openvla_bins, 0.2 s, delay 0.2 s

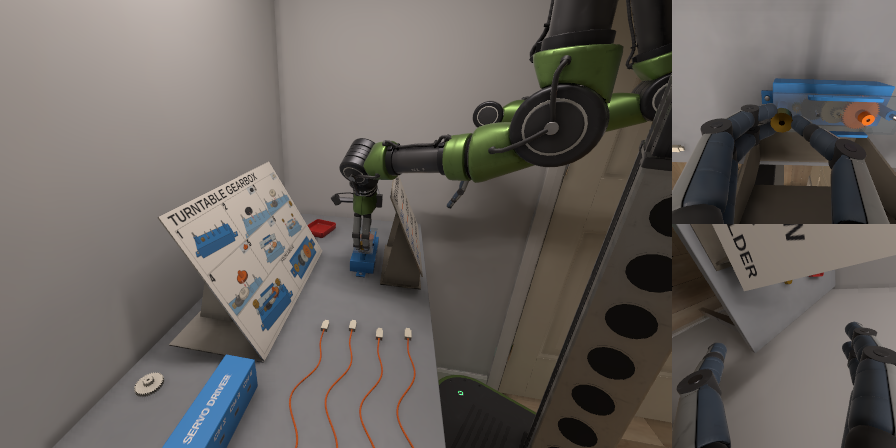R 309 -119 951, -64 52 56, -62 -78 1, 126, tips 0 -75 146, 12 74 147, -12 74 147. L 72 48 805, 0 92 38, 27 -37 89, 14, tips 0 16 145, 12 -16 146, -12 -15 146. Base. Camera 443, 1 -92 -39

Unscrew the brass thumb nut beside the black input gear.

128 128 128 128 128 128 255 128 128 128 128 128 128 128 128 128 127 128 129 130 110 121 0 128 128 128 128 128 128 128 128 128 128 128 128
